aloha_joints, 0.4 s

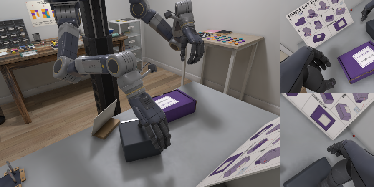R joints 23 58 -46 57 34 -68 9, 683 -199 83, -4 0 -100, 99 12 -4, 96, tips 15 -12 123, 21 103 125, 4 104 125, -12 104 122, -27 102 104. L joints 40 52 -52 107 45 -91 32, 515 138 199, -1 -23 -97, -99 15 -2, 30, tips 15 -25 125, 21 -70 125, 4 -70 126, -13 -70 122, -28 -71 109. Torso joints 566. Base. Camera 1013 -469 473, -71 50 -50, 59 80 -5
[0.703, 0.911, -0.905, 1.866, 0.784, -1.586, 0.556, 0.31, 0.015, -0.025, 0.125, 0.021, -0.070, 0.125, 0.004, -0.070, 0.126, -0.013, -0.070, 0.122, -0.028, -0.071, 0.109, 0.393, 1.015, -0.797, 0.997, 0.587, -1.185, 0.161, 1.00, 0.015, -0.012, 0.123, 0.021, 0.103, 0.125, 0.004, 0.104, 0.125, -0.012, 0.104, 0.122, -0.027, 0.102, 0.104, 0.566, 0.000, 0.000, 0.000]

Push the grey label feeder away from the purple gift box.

[0.697, 0.913, -0.906, 1.857, 0.782, -1.583, 0.557, 0.31, 0.015, -0.024, 0.125, 0.021, -0.069, 0.126, 0.004, -0.069, 0.126, -0.013, -0.070, 0.122, -0.028, -0.072, 0.109, 0.405, 0.994, -0.793, 0.959, 0.618, -1.086, 0.054, 0.93, 0.011, -0.001, 0.126, 0.021, 0.103, 0.125, 0.004, 0.103, 0.125, -0.012, 0.104, 0.122, -0.028, 0.103, 0.104, 0.566, 0.000, 0.000, 0.000]
